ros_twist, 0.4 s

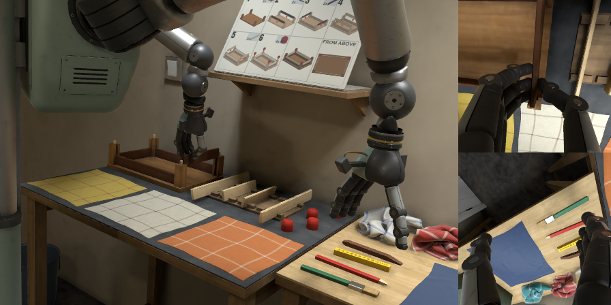R 508 -380 168, 0 0 -100, 0 100 0, 126, tips 0 -75 145, 23 74 147, 0 74 147, -23 74 147. L 471 341 110, 13 22 -97, 41 -90 -15, 2, tips 0 10 144, 23 -10 146, 0 -10 146, -23 -9 146. Base. Camera -138 -969 480, 48 85 -24, 88 -47 9

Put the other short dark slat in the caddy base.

right_twist: {linear: {x: 0.000, y: 0.000, z: 0.000}, angular: {x: 0.00, y: 0.00, z: 0.00}}
right_gripper: {position: 0.126}
right_thumb: {thumb_x: 0.000, thumb_y: 0.000, thumb_z: 0.000}
right_index: {index_x: 0.000, index_y: 0.000, index_z: 0.000}
right_middle: {middle_x: 0.000, middle_y: 0.000, middle_z: 0.000}
right_ring: {ring_x: 0.000, ring_y: 0.000, ring_z: 0.000}
left_twist: {linear: {x: -0.001, y: 0.001, z: -0.024}, angular: {x: 0.00, y: 0.00, z: 0.00}}
left_gripper: {position: 0.000}
left_thumb: {thumb_x: 0.000, thumb_y: 0.000, thumb_z: 0.000}
left_index: {index_x: 0.000, index_y: 0.000, index_z: 0.000}
left_middle: {middle_x: 0.000, middle_y: 0.000, middle_z: 0.000}
left_ring: {ring_x: 0.000, ring_y: 0.000, ring_z: 0.000}
cmd_vel: {linear: {x: 0.000, y: 0.000}, angular: {z: 0.000}}
